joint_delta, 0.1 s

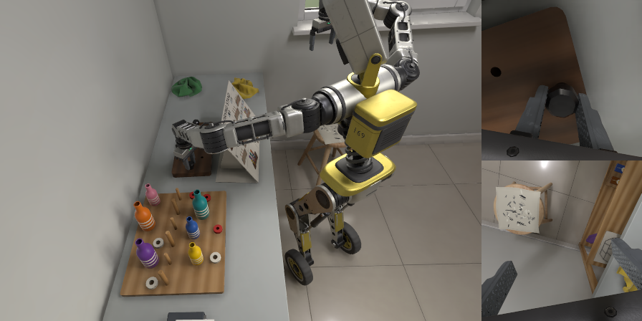R joints 118 41 -104 80 -70 98 -142, 498 -238 362, 0 0 -100, 0 100 0, 110. L joints 74 75 -100 70 -85 64 -153, 401 547 57, 0 0 -100, -52 85 0, 32. Torso joints 416. Base. Camera -506 744 1003, 62 -31 -73, -49 -87 -5

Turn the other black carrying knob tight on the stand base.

L496501507500499502395514 B500500500
